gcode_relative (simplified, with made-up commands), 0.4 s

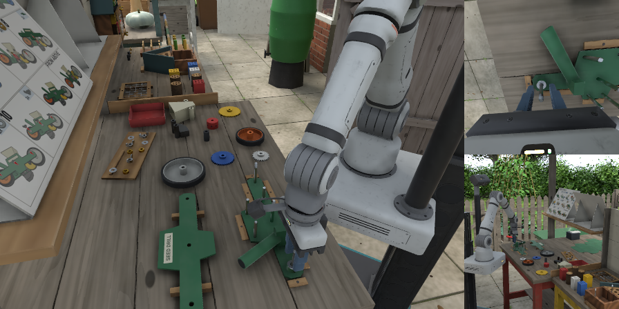R 126 465 45, 0 0 -100, 68 -74 0, 32. Base. Camera 41 865 568, 41 -71 -57, -87 -50 0

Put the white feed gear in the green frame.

G91 G1 X6.2 Y-9.3 Z49.6 A0.0 B0.0 C0.0 S41.9
